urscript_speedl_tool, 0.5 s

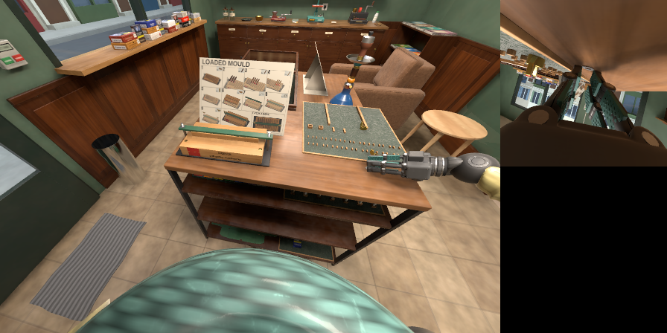R 465 461 429, -73 46 50, -56 0 -83, 18. Camera 492, 0 74 67, 100 0 0

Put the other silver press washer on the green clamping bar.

speedl(in_tool([-0.064, -0.034, -0.003, 0.00, 0.00, 0.00]), a=5)
rq_move(216)
